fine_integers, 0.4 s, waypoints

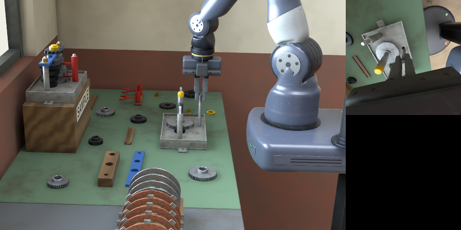R 304 -149 119, 0 -1 -100, -100 1 0, 10. Camera 368 1437 669, 1 -93 -36, -100 -2 2
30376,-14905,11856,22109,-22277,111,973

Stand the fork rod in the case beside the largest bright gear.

30377,-14700,10256,22099,-22359,62,618
